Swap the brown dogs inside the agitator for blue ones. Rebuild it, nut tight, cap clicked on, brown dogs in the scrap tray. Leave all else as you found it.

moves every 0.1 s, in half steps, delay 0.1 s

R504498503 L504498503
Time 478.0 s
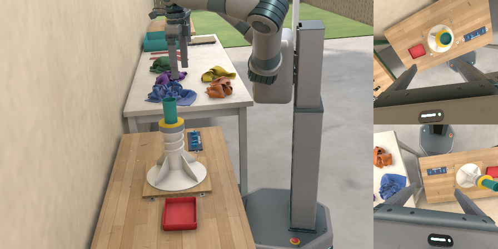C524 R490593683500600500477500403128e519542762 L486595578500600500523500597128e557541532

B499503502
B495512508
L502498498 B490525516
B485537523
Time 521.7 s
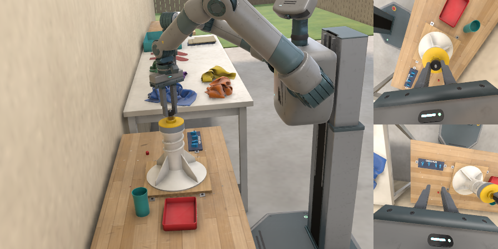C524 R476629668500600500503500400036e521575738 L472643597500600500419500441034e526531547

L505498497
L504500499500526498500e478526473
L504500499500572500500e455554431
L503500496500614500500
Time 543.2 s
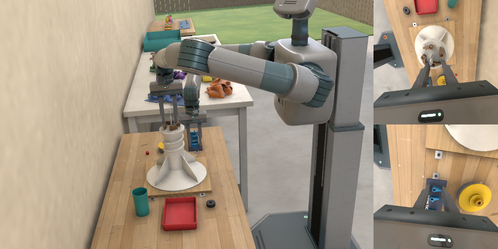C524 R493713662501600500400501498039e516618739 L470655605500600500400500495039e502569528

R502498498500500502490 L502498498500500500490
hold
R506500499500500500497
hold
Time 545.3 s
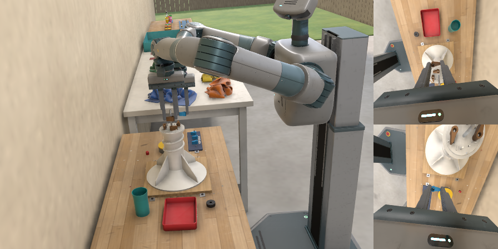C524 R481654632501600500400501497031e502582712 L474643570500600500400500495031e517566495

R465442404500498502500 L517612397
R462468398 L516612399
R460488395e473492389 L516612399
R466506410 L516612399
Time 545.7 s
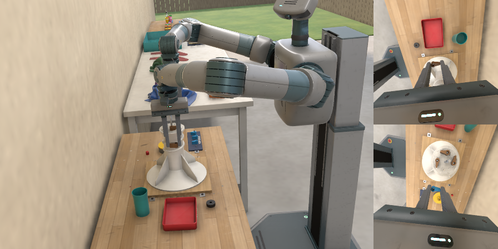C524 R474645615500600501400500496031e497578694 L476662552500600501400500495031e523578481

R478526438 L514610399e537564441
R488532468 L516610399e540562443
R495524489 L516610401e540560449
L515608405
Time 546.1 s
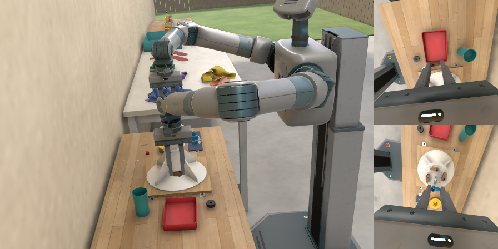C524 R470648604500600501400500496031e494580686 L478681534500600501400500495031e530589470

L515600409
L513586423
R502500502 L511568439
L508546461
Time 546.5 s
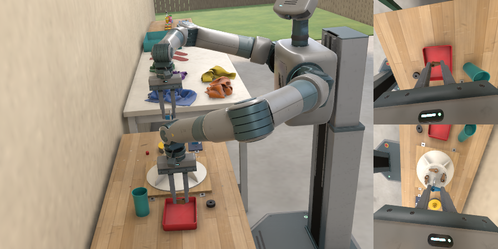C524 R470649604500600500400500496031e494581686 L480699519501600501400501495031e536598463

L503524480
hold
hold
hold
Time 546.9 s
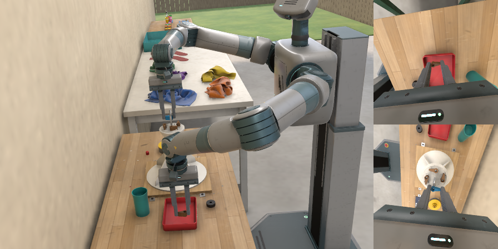C524 R470649604500600500400500496031e494581686 L480703515500600500400500495031e537600462

hold
hold
hold
R503498505 L501496504
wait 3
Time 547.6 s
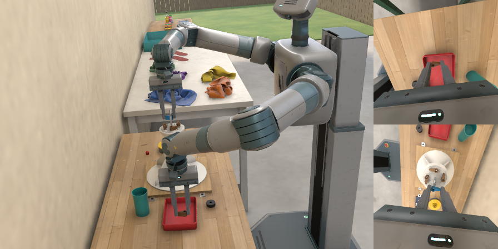C524 R470649605500600500400500496031e494581686 L480703516500600500400500495031e537600462

hold
R502500500 L502500502
R502504500 L502504502
R502510500 L502516502
R502514500 L502526502
R502516502 L504536503
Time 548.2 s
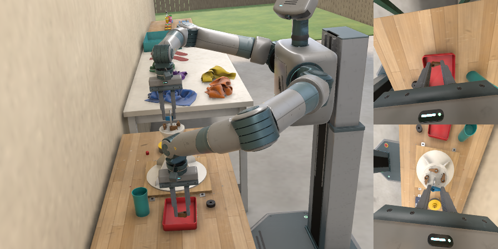C524 R470651604500600500400500496031e494582686 L480706516500600500400500495031e536601463

R502518502 L502538502
R504518503 L502538502e491536505
R504518503 L502536502
R502512502 L502524500
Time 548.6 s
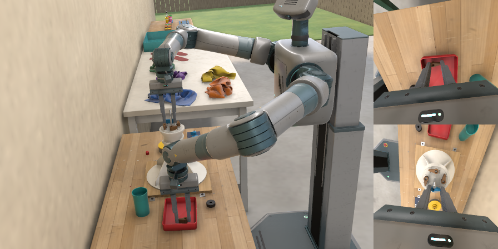C524 R470654604500600500400500496031e494584686 L480713516500600500400500495031e535606463

L502510500
hold
R504500503
hold
hold
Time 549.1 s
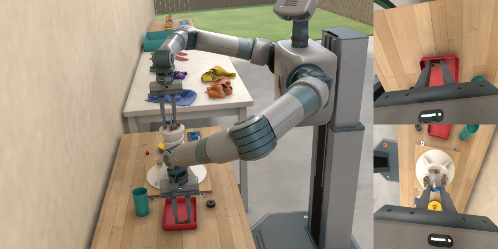C524 R470655604500600500400500496031e494584686 L480714516500600500400500495031e535607463

R504500503500498500508 L502498502500500500508
hold
hold
hold
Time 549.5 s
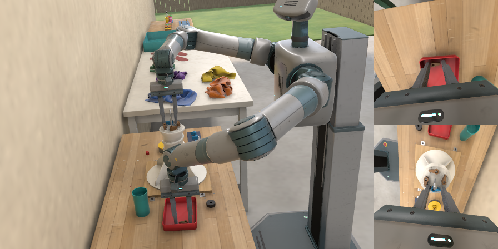C524 R470655604500600500400500495039e494585686 L480714516500600500400500495039e535607463

R502488502 L502488500
R502470502 L502468500
R503452510 L501442506500502502500
R509442525 L502418516500508502500
R516452555 L501398538500520500500e495454507
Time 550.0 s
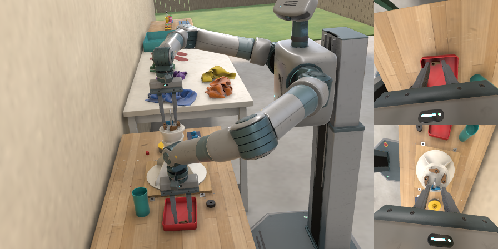C524 R470652604500600500400500495039e494583686 L480710516500600500400500495039e536606463

R526474587 L501386565498534500500e477444523
R531502607500502498500 L500380589498544500500e465440533
R532520614500504498500 L500380603498552500500e455440544
R533540612500506498500 L501382607500556498500e450440554
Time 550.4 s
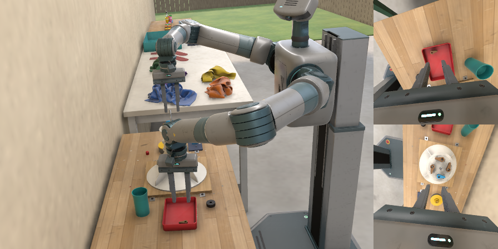C524 R474647619500600500400500495039e499581703 L480690527499600500401499516039e532594467

R533562610500506500500 L499384609500558498500e449440558
R535582612500506500500 L499384609500560498500e448436565
R536594616500506500500 L500384611500560500500e449436572
R536598616500506498500 L500382611500558500500e451436578
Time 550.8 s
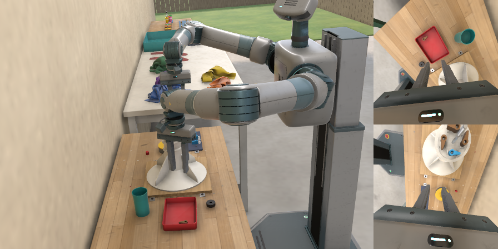C524 R480658638500600500400500499039e505588722 L480670545500600500413500548039e524583477

R536600616500508498500 L500384613500558500500e452440582
R534602614500508500500 L500386611500558498500e456442585
R534602614500508500500 L500388613500560498500e457444589
R535602612500506500500 L500390615500562500500e458448595
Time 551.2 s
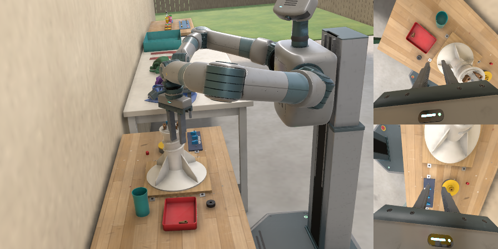C524 R486676657500600500400500503039e516599739 L480650565500600500434500575039e517572491

R535602612502506500500 L499396621502564500500e460452599
R534600606502506500500 L499414623502566500500
R529598597500506500500 L499438621500566500500
R524590576500506500500 L501470607500558500500
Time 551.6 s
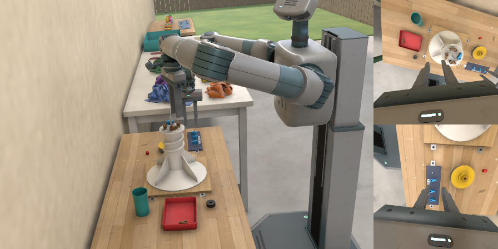C524 R491691674500600500400500507039e526607750 L480635583500600500463500593039e513566504

R517576551 L500504585500546500500
R510554528 L500540557502532500500
R505530511 L500572526
L503586508e479544507
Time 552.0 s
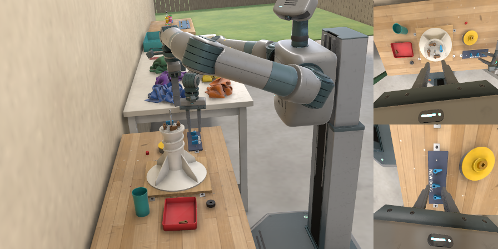C524 R494706685500600500400500509039e534614756 L479635600500600500494501600039e505568519

L502580500
L504560499
L502534498
L502514498500500500500
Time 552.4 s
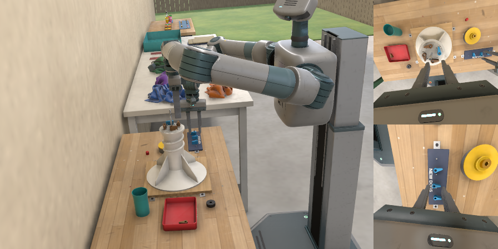C524 R494707685500600500400500509039e534615756 L479647600500600500495500600039e503573519

hold
L502498498
hold
hold
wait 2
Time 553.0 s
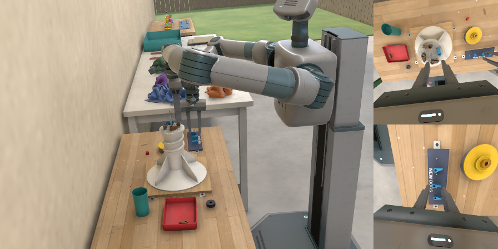C524 R494707685500600500400500509039e534615756 L480649600500600500495500600039e503574519

R503498496e493492495 L503498494
R503498494e491494493 L503500492
hold
hold
L502498498
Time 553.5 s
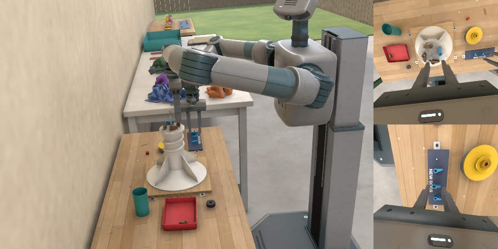C524 R494707685500600500400500509039e533614756 L480649600500600500495500600039e503574518

hold
hold
R499498496500488500500 L502500498
R499502494500478500500 L502504498
R499512494500478500500 L502514498
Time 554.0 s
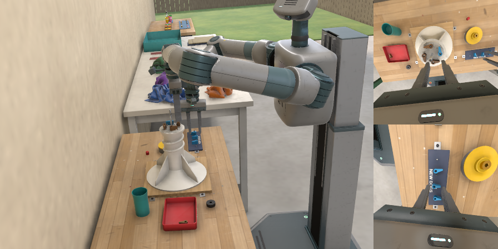C524 R494707684500600500400500504039e533614755 L480649600500600500495500600039e503574518

R501522496500486500500 L502522498
R501528496 L502526498
R503528496 L502526498
R502520498 L503518496
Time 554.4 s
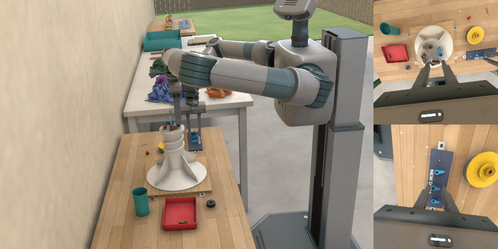C524 R494711684500600500400500497039e532615755 L480653600500600500495500600039e502576518

R506510499 L503510494
hold
hold
hold
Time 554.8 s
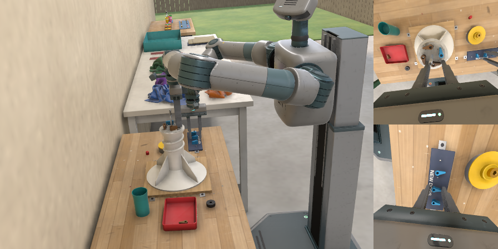C524 R494713684500600500400500498039e532617755 L480655599500600500495500600039e502577518

hold
R502498498502500500490 L502498498500502500490
hold
hold
hold
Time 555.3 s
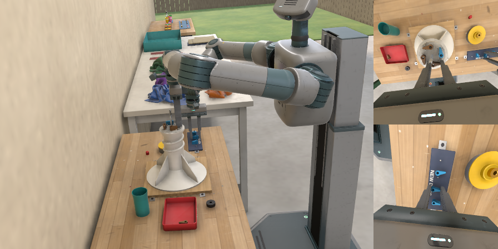C524 R494713684500600500400500498031e532617754 L480655599500600500496500600031e502578518

R500488500 L502488498
R500470500 L502470498
R500446498 L502442498
R503424496 L502414498
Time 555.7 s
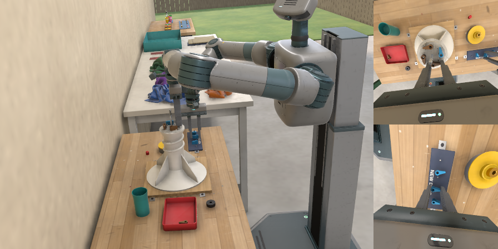C524 R494711684500600500400500498031e532615755 L480653599500600500496500600031e503576518

R500408486500508500500e498456500 L502392498e522444505
R499402467500520500500e482454485 L503382496e515458508
R492400440500538500500e458452466 L502390488e524446503
R488400415500554500500e441454449 L500416474
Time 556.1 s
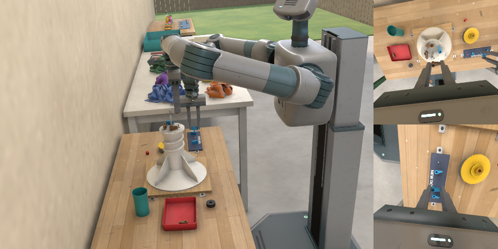C524 R494698682500600500400500502031e532610755 L480637599500600500496500600031e505569518

R484400397500566500500e427450431 L495454447
R483400389500572500500e423446418 L493494418
R484402385500574498500e424444410 L491532394
R484400383500576498500e427438401 L488562381
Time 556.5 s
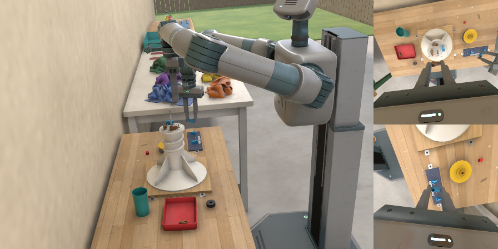C524 R490679664500600500409500541031e518598741 L478628590500600500496500600031e510565509

R484400383500576500500e434438398 L489586379
R484402383500576500500e442432397 L490602385
R484404383500576500500 L491614392
R484404383500578500500 L492618398
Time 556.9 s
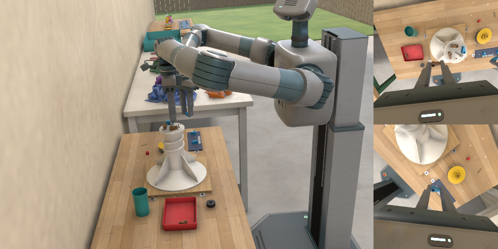C524 R487662644501600500436500577031e507587724 L476643570500600500496500600031e515577492

R484412385500576502500 L492620400
R485424389500574502500 L492620400
R485442389500564502500 L492620402e533570440
R484458385498550500500 L492620402e534566446
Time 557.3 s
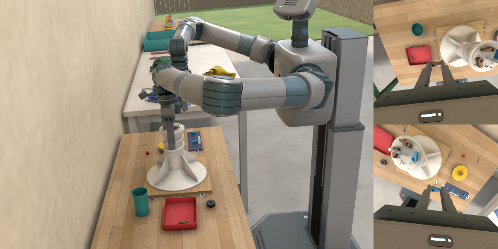C524 R484648625500600501476499597031e501576705 L473664553500600500496500600031e520590480

R484478383498534500500 L490618402e533564452
R483492389 L490620402e532566456
R488510411 L491616406
R494528443 L492610412
